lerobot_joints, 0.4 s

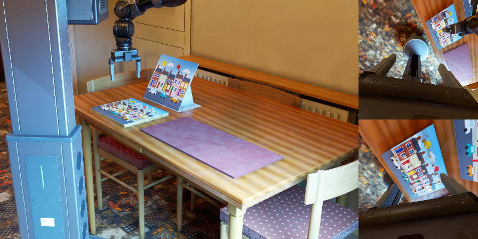R joints 74 24 -105 99 -71 -18 -47, 455 -171 942, 0 0 -100, 52 -86 0, 110. L joints 122 2 -94 132 -66 22 -137, 316 28 1257, 0 0 -100, 0 -100 0, 110. Torso joints 931. Base. Camera -1392 -494 1420, 94 4 -34, 5 -100 1
{"right_j1.pos": 73.5, "right_j2.pos": 24.0, "right_j3.pos": -104.9, "right_j4.pos": 98.8, "right_j5.pos": -70.6, "right_j6.pos": -18.1, "right_j7.pos": -47.4, "right_grip.pos": 100, "left_j1.pos": 121.6, "left_j2.pos": 2.4, "left_j3.pos": -93.7, "left_j4.pos": 132.1, "left_j5.pos": -66.2, "left_j6.pos": 21.6, "left_j7.pos": -136.8, "left_grip.pos": 100, "t1.pos": 930.5, "forward.pos": 0.0, "left.pos": 0.0, "turn_left.pos": 0.0}

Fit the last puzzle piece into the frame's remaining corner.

{"done": true}
